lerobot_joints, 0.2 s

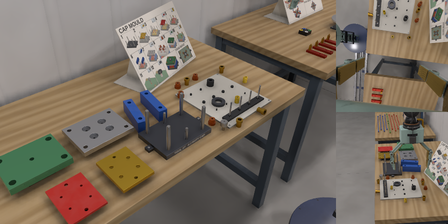R joints 100 25 115 0 40 -100, -81 -645 322, 0 0 -100, 0 -100 0, 176. Torso joints 222. Camera 1166 99 780, -53 -60 -60, -75 66 0
{"j1.pos": 99.8, "j2.pos": 25.2, "j3.pos": 114.7, "j4.pos": 0.0, "j5.pos": 40.2, "j6.pos": -99.8, "grip.pos": 100, "t1.pos": 222.4}

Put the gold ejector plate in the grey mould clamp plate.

{"j1.pos": 99.8, "j2.pos": 25.2, "j3.pos": 114.8, "j4.pos": 0.0, "j5.pos": 40.0, "j6.pos": -99.8, "grip.pos": 100, "t1.pos": 198.4}
